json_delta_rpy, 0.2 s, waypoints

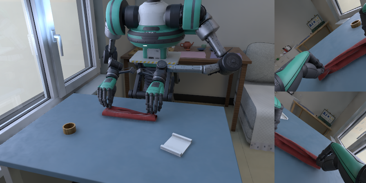R 388 -135 43, 31 5 -95, 95 0 31, 0, tips 14 40 125, 20 51 126, 5 50 125, -13 47 122, -28 49 110. L 391 63 41, 30 -3 -95, -95 -1 -30, 0, tips 15 -42 125, 21 -48 125, 4 -49 126, -13 -47 121, -28 -49 109. Base. Camera 1180 264 478, -88 -29 -39, -30 95 -3

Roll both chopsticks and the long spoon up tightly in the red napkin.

{"right": {"position": {"x": -16.1, "y": -0.1, "z": -1.6}, "rotation": {"roll": 0.2, "pitch": 4.0, "yaw": 0.0}, "thumb": {"thumb_x": 3.1, "thumb_y": 23.2, "thumb_z": -10.4}, "index": {"index_x": -0.1, "index_y": -14.9, "index_z": -6.5}, "middle": {"middle_x": 0.1, "middle_y": -4.5, "middle_z": -2.4}, "ring": {"ring_x": 0.0, "ring_y": 0.5, "ring_z": 0.0}, "little": {"little_x": 0.1, "little_y": 0.0, "little_z": 0.0}}, "left": {"position": {"x": -15.9, "y": -0.1, "z": -0.5}, "rotation": {"roll": 0.2, "pitch": 3.5, "yaw": 0.0}, "thumb": {"thumb_x": 2.9, "thumb_y": -22.8, "thumb_z": -9.9}, "index": {"index_x": -1.8, "index_y": 11.9, "index_z": -4.7}, "middle": {"middle_x": 1.2, "middle_y": 7.3, "middle_z": -3.3}, "ring": {"ring_x": 0.0, "ring_y": 0.1, "ring_z": 0.0}, "little": {"little_x": 0.1, "little_y": 0.0, "little_z": 0.0}}, "base": {"forward": 0.0, "left": -0.1, "turn_left": 0.0}}
